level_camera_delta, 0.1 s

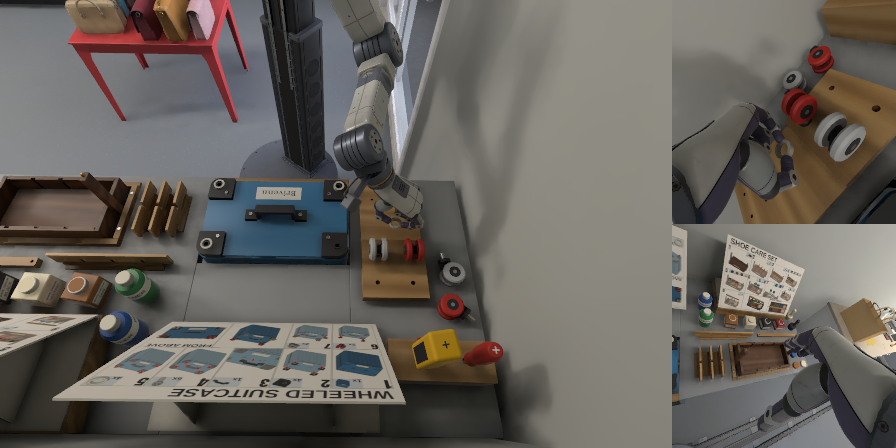R -430 257 571, 0 100 0, -63 0 -78, 96, tips 15 -12 123, 21 106 124, 4 106 125, -13 107 122, -28 104 102. L 141 664 370, 0 100 0, -95 0 33, 10, tips 18 -29 106, 18 -64 108, 6 -45 63, -10 -42 57, -22 -41 51. Base. Camera 723, 1 87 49, 100 -1 0

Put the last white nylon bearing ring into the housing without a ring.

R499501499 L454458483500494500496t500498499i501504498m500500501r500500501l500500500 B500500500
